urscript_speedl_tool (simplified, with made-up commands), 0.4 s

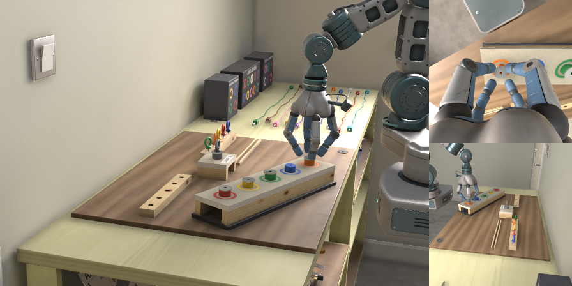R 259 507 1700, 0 100 0, -100 0 -5, 34, tips 0 -27 158, 27 0 158, 0 27 157, -26 0 157. Base. Camera 614, 1 28 96, 100 -3 0

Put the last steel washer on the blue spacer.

speedl(in_tool([-0.118, -0.061, -0.015, 0.00, 0.00, 0.00]), a=5)
rq_move(200)
set_thumb([0.000, 0.000, 0.000])
set_index([0.000, 0.000, 0.000])
set_middle([0.000, 0.000, 0.000])
set_ring([0.000, 0.000, 0.000])
set_base([0.000, 0.000, 0.000])
